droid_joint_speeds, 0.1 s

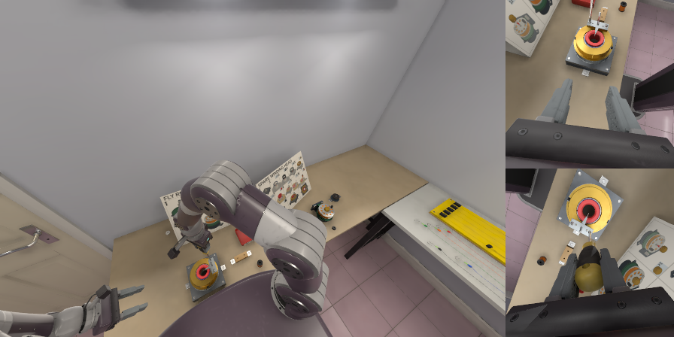R joints -36 15 39 96 0 29 86, 347 20 256, 0 0 -100, 77 64 0, 32. L joints 48 21 58 90 45 51 7, 294 262 206, 13 -69 -72, -99 -13 -5, 50. Torso joints 861. Base. Camera 14 -35 941, 65 -33 -69, -45 -89 0

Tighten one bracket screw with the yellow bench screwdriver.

[0.01, -0.01, -0.01, 0.02, -0.06, -0.06, 2.21, 1.00, 0.00, 0.00, 0.00, 0.00, 0.00, 0.00, 0.00, 0.47, 0.000, 0.000, 0.000, 0.00]
